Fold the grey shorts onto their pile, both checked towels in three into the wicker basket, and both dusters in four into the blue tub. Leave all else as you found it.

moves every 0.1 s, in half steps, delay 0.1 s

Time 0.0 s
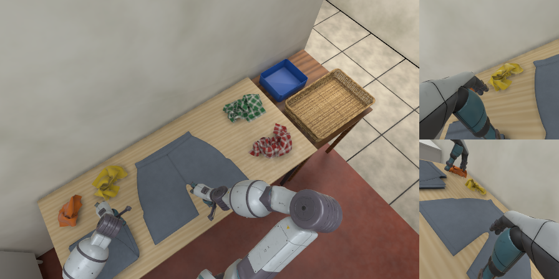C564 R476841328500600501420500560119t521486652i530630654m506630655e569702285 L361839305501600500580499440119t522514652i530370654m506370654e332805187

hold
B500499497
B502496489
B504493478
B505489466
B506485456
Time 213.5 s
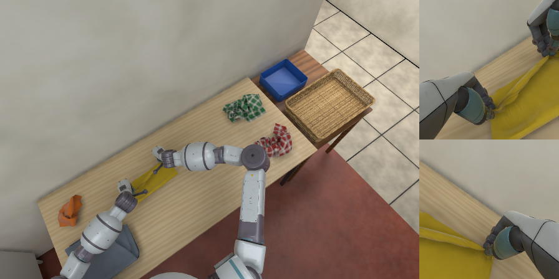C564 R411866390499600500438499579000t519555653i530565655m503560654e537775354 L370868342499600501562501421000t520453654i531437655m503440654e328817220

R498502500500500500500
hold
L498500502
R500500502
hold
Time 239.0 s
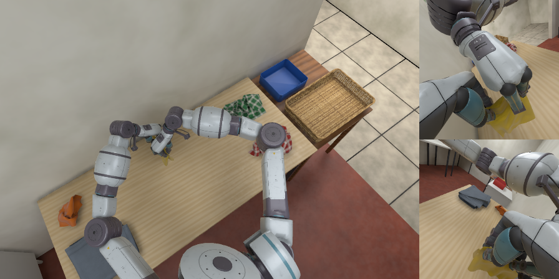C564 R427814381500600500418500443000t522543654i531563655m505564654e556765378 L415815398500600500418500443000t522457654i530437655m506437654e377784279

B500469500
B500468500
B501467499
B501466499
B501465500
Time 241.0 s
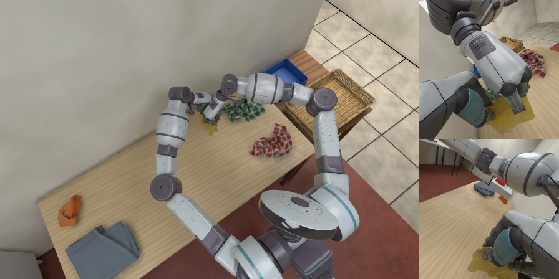C564 R491814427500600500418500443000t522543654i531563655m505564654e619765424 L479815444500600500418500443000t522457654i530437655m506437654e440784326

B501458500
B501458500
B501458500
B501457499
B501457499
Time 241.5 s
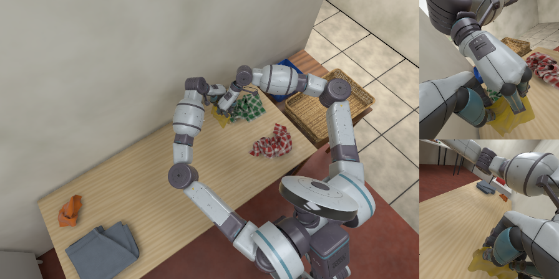C564 R509814440500600500418500443000t522543654i531563655m505564654e638765437 L497815458500600500418500443000t522457654i530437655m506437654e458784339

B501457500
B502458500
B502458500
B501458499
B501458500
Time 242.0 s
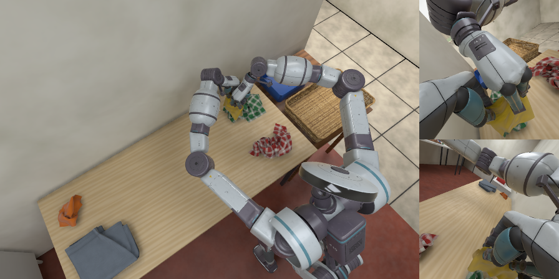C564 R528814454500600500418500443000t522543654i531563655m505564654e656765450 L516815471500600500418500443000t522457654i530437655m506437654e477784353

B501458500
B501458500
B501459499
B501459499
B501459499
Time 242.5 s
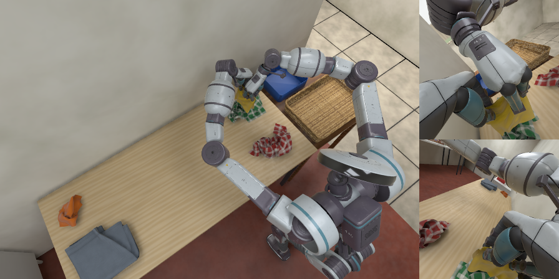C564 R546814467500600500418500443000t522543654i531563655m505564654e675765463 L534815484500600500418500443000t522457654i530437655m506437654e495784366

B501460500
B501461500
B501461500
B501461500
B501462500
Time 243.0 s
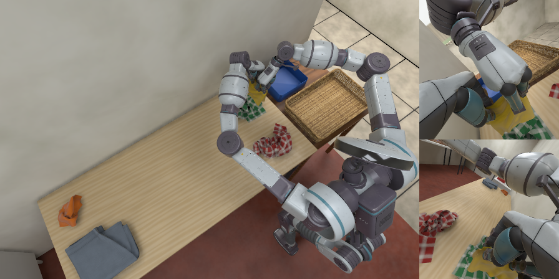C564 R563814480500600500417500443000t522543654i531563655m505564654e692766475 L552815497500600500418500443000t522457654i530437655m506437654e512784379

B501463499
B501463499
B501464500
B501464500
B501465500
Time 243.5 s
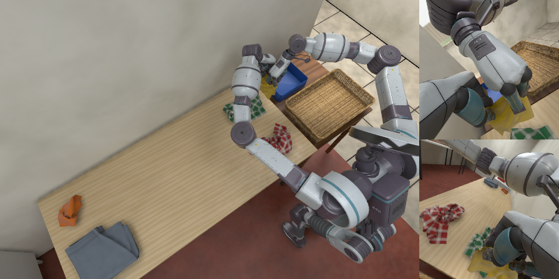C564 R580814491500600500417500444000t522543654i531563655m505564654e708765487 L568815509500600500418500443000t522457654i530437655m506437654e528784390

B501466500
B501467500
B500468499
B500469499
B501470500
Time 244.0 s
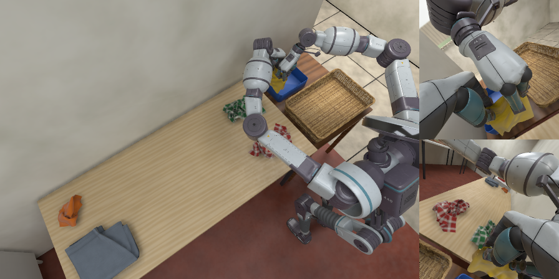C564 R595814502500600500417500444000t522543654i531563655m505564654e723765497 L583815519500600500417500444000t522457654i530437655m506437654e543784401

B501471500
B501472500
B501473500
B501474500
B500474499
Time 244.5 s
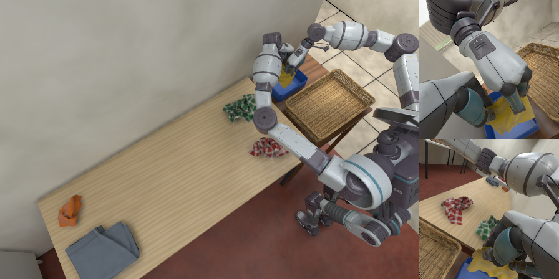C564 R607814511500600500417500444000t522543654i531563655m505564654e736766506 L595815528500600500417500444000t522457654i530437655m506437654e556784410

B500475499
B501477500
B501479500
B501479500
B500480500
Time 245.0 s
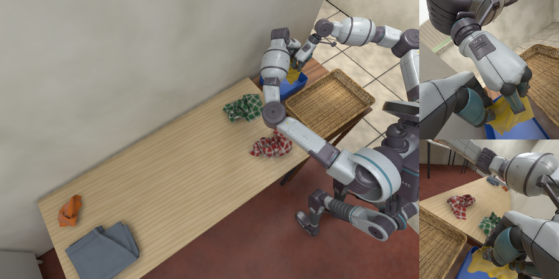C564 R618814519500600500417500444000t522543654i531563655m505564654e746765514 L606815536500600500417500444000t522457654i530437655m506437654e566784418

B500482500
B500483500
B501484500
B501485500
B500487500
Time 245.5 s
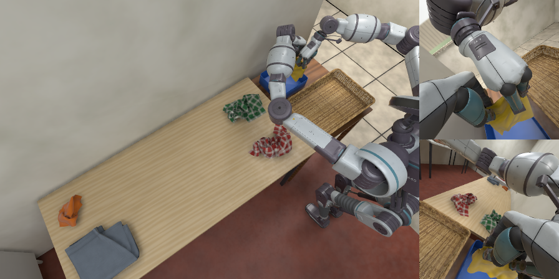C564 R626814524500600500417500444000t522543654i531563655m505564654e754765519 L614814541500600500417500444000t522457654i530437655m506437654e574784423

B500488500
B500489500
B500490500
B500491500
B501493500
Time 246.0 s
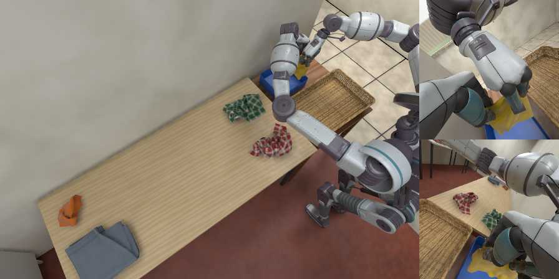C564 R631814528500600500417500444000t522543654i531563655m505564654e759765523 L619815545500600500417500444000t522457654i530437655m506437654e579784427

B501494500
B500496500
B500497500
hold
hold
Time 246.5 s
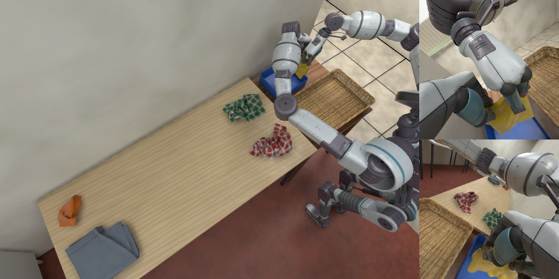C564 R633814529500600500417500444000t522543654i531563655m505564654e762766524 L621815547500600500417500444000t522457654i530437655m506437654e581784428

hold
hold
hold
hold
hold
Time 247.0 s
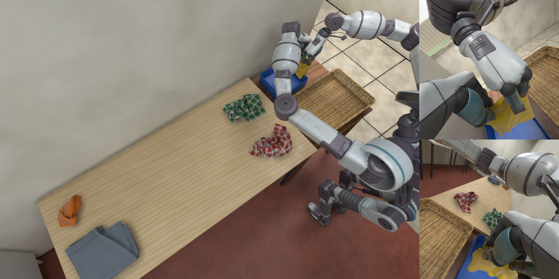C564 R633814529500600500417500444000t522543654i531563655m505564654e762765525 L621815547500600500417500444000t522457654i530437655m506437654e581784429

L500500500
R499502504 L499502504
R500506512 L500506512
R499512522 L499512522
R499518531 L498518529
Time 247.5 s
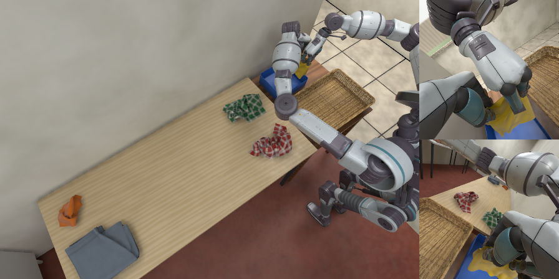C564 R633815530500600500417500444000t522543654i531563655m505564654e761766525 L621815548500600500417500444000t522457654i530437655m506437654e582785429

R499524535500498500500 L497524535
R499530536 L498528539500498500500
R499532536 L500532538
R499536535e488516502 L499536536
R503538530e494514501 L501538530
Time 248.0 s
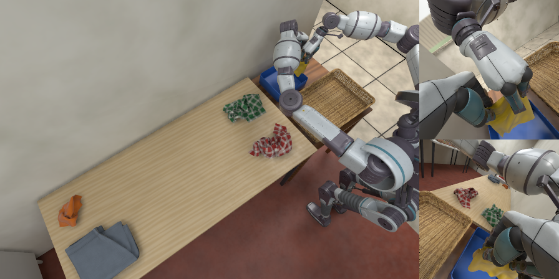C564 R633821539500600500418500443000t522543654i531563655m505563654e759771525 L621822557501600499418500443000t522457654i530437655m506437654e590786437

R504538524e498512500 L504538524502498502500
R507538517500498500500 L507538517
R510542511 L508542511
R509548509 L507548509
R509550507 L507548509
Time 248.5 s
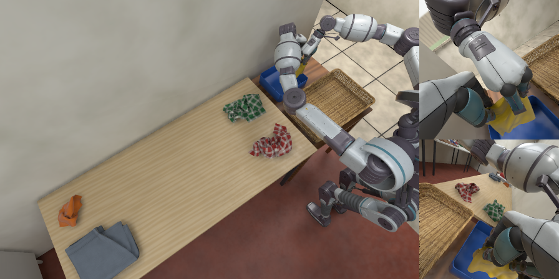C564 R634832545500600499418500442000t522543654i531563655m505563654e758775525 L622832562500600500418500442000t522457654i530437655m506437654e596790441

R509550505e508518501 L507548507e504518499
R507548503e508516499 L505548503
R498544498e496518501 L495544497
R486540490e490518500 L486540490
R475538482e484516498 L475538482
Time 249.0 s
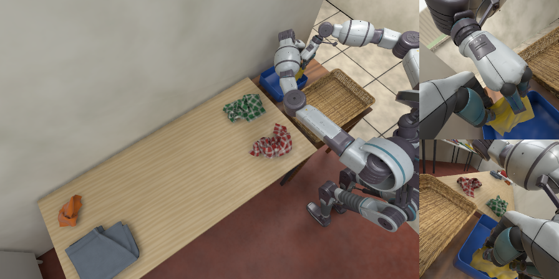C564 R636844547500600499418500442000t522543654i531563655m505563654e758781526 L624845564500600500418500442000t522457654i530437655m506437654e597796441

R466532477e476512500 L466532479
R466530473e477512497 L464530475
R466526473e477512497 L466528475
R466520475e475508498 L464520475
R468528473e473512498 L466528473
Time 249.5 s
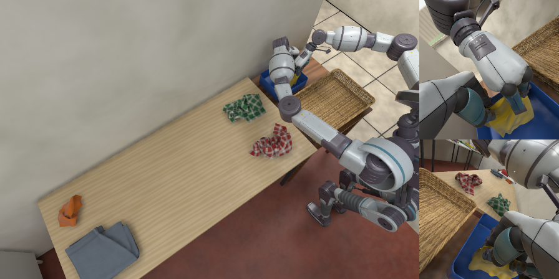C564 R627853541500600500418500442000t522543654i531563655m505564654e752784525 L615853558500600500418500442000t522457654i530437655m506437654e591801435

R466528475e471512498 L464524477
R468530477e473514496 L466526479
R468532477e475516496 L468532479
R471530480e475514496 L468532479
R472538478e475518496 L470536478
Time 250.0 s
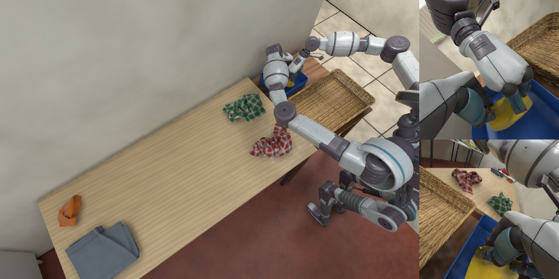C564 R619860535500600500418500442000t522543654i531563655m505564654e744788525 L606861552500600500418500442000t522457654i530437655m506437654e586805429

R471534480e477516493 L471532482
R475538480e477520493 L475538482
R475536482e479518493 L475536484
R479538485e481518495 L475536484
R482534487 L480532487
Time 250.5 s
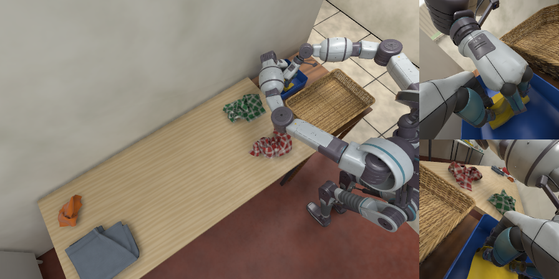C564 R611870529501600500418500442000t522543654i531563655m505564654e737793523 L599871547500600500418500442000t522457654i530437655m506437654e583810424

R488528488 L486526490
R491520491 L491518493
R495512495 L495512497
L498506498
R500502500
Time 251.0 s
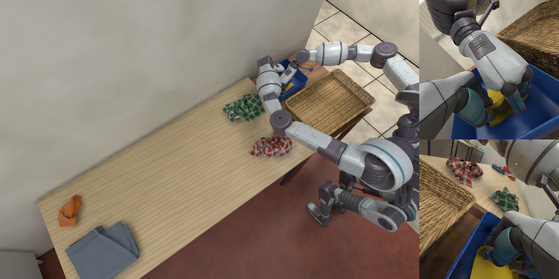C564 R608876527500600500418500442000t522543654i531563655m505564654e733796522 L596877544500600500418500442000t522457654i530437655m506437654e582814422

hold
hold
Rt504536485i497477490m502491495 Lt504464485i498522489m500508495
R500500498t502519493i498493496m501502498 L498498500t502481493i499506497m500498498
R498498498t500499498i499512500m500513500 L496498499t500501498i499489499m500487500
R498498498t499492499i499517500m500515500 L495496497t500509500i500483501m500484501
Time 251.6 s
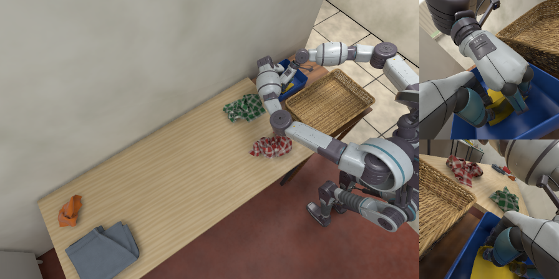C564 R608876527500600500418500442001t522545653i530565655m506567654e733797522 L596877544500600500418500442000t522455653i530434655m506434653e582814422

R498496498t500488500i500519500m500514501 Lt500512501i500482500m500486501
R498496498t500491501i500509500m500507501 L498498498i500491500m500493501
R496496499t500497500i500502499m500502500 L498498498t500503500i500499499m500498500
R496498499i500498499m500499500 L498498498m500501500
R498498498t500501500 L498498498
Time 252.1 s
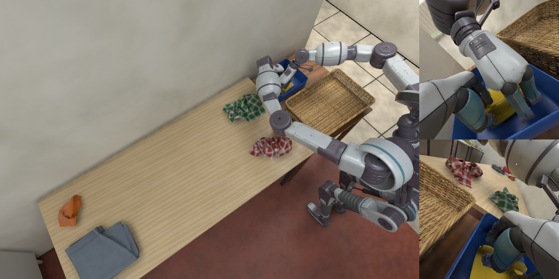C564 R607876526500600500418500442026t521535653i530582654m506581654e733796522 L595876543500600500418500442027t522465653i530418655m506418654e581814422

R498498498i500499500 L498498498
L498498498
hold
hold
hold
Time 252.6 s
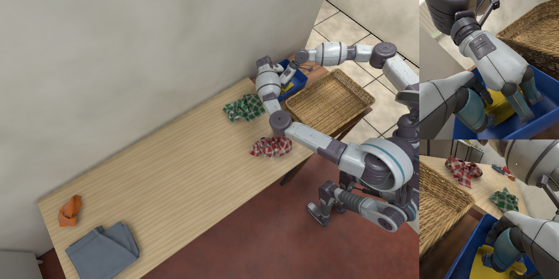C564 R606875526500600500418500442025t522536653i530580654m506581654e732796522 L594876543500600500418500442026t522465653i530419655m506419654e581813421

hold
R495492495 L493492495
R489484492 L489484492
R486472490 L484472490
R486466490e494476499 L489466492
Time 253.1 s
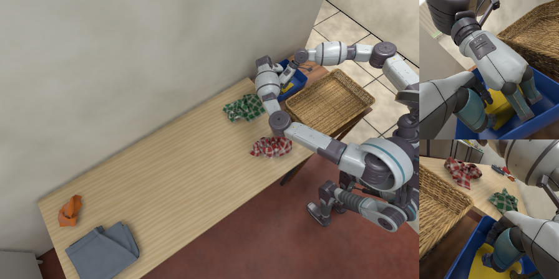C564 R605873525500600500418500442025t522536653i530580654m506580654e732795522 L593874542500600500418500442026t522465653i530419655m506419654e580813420

R491460493e494472501 L493460495
R495458497e500474502 L497458496
R500462500500500500500 L500462498
R500458500 L500460500
R502460500 L500458500
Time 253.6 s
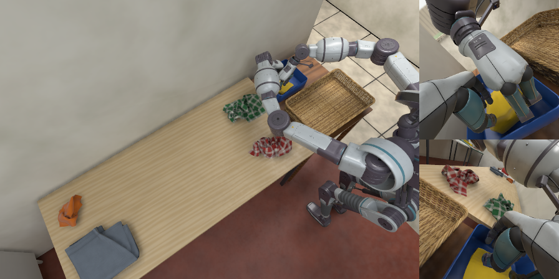C564 R603863524500600500418500442025t522536653i530580654m506580654e731789522 L591863541500600500418500442026t522465653i530419655m506419654e577808419

R502458502 L502458500
R503458504e507474503 L504458501e497476505
R502460502 L505460503e497474505
R504466501 L503464504
R504472501 L504474501
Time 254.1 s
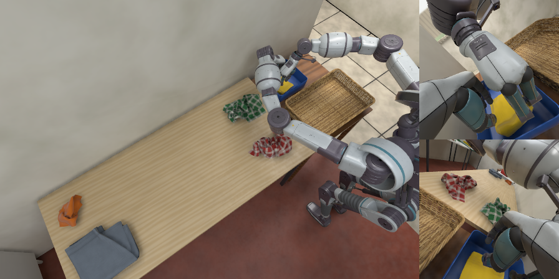C564 R604852524500600500418500442025t522536653i530580654m506580654e732784523 L592852541500600500418500442026t522465653i530419655m506419654e576803419

R502486502 L502486502
R500496502
hold
hold
R510482500498498502500t500498500i500501500m500502500 L493480495500498498500t500502500i500498500m500498500
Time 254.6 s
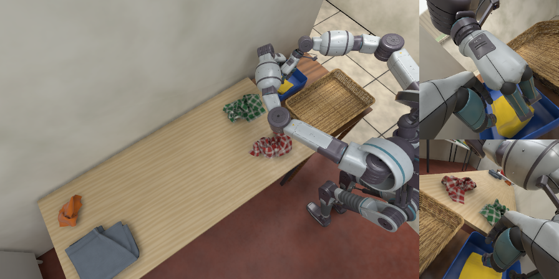C564 R604849524500600500418500442025t522536653i530580654m506580654e733782523 L592850542500600500418500442026t522465653i530419655m506419654e576801420

R524462500497496505500 L486458486500494498500t500506500i500495500m500494500
R540446500495494509500t500499500m500501500e548486509 L481444479500490500500t500509500i500492500m500491500
R550442496492494511500e562490509 L482446474500486500500t500509500i500492500m500491500
R558448493488492514500e572504509 L489460469500482500500i500494500
R563462488484490515500 L501478464500478500500
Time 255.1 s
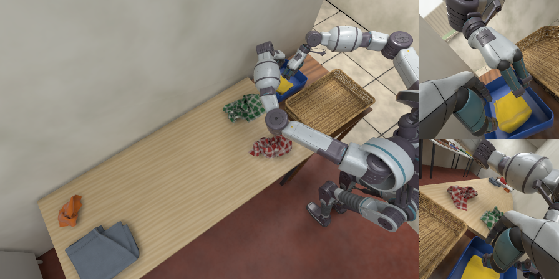C564 R613837524493600496421492439027t521534653i530581654m506582654e743780525 L588838537500600500424500435045t521474653i530410655m506409654e572797415

R568472484482490517500 L515492449500476500500e457500428
R570472479481490519500 L525488440500476500500e457496419
R575478472481488519500 L534494432500476498500e461500419
R574484470480488517500 L540498433500476498500e467500426
R571490473480488517500 L538502442500474498500e472496434
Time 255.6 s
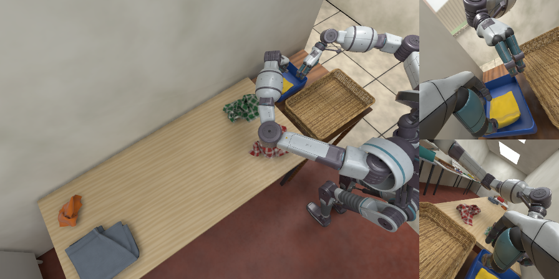C564 R631830517478595480431470435027t521534653i530581654m506582654e765787525 L594835522500600500440500420048t521476653i530408655m506408654e561797396

R567496474478490517500 L537506448500474498500
R563498474476490518500 L535508452500476498500
R559498475478490517500e560538483 L535510452500478498500
R549500478482492515500 L530510459498480498500
R536500482485494510500 L523508468500484498500
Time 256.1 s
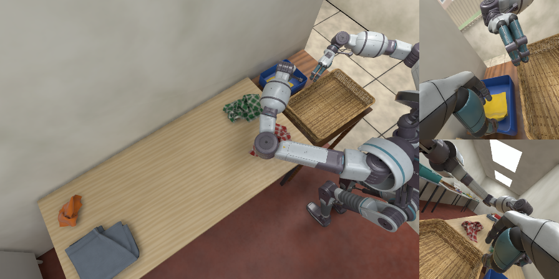C564 R647828510465585462443448436027t521534653i530581654m506582654e784797521 L603837509500600500459500409048t521476653i530408655m506408654e555796381

R519504491491496505500e517526491 L514506484500492500500
R506502497
hold
hold
hold
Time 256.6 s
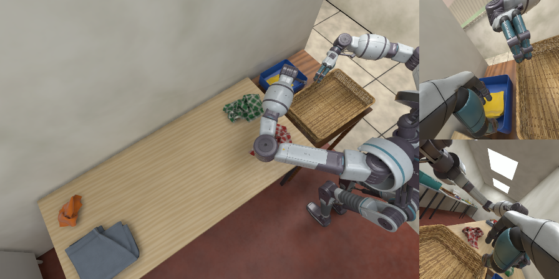C564 R650828508463582457447443438027t521534653i530581654m506582654e788802519 L605838506500600500464500407048t521476653i530408655m506408654e554796377

B498503500
B495507500
B491513500
B488519501
B485524501
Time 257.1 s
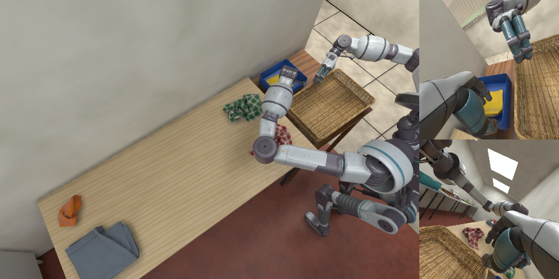C564 R649828504463582456447442438027t521534653i530581654m506582654e787802516 L604838502500600500464500407048t521476653i530408655m506408654e553796374

B482527501
B479531501
B477534502
B476536502
B475537502
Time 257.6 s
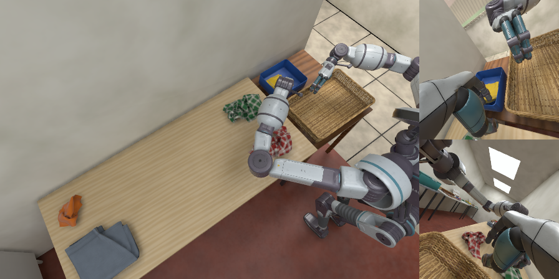C564 R641828485463582456447443438027t521534653i530581654m506582654e779802500 L596838483500600500465500406048t521476653i530408655m506408654e546796357

B475537501
B476537501
B477536501
B478533501
B480530501
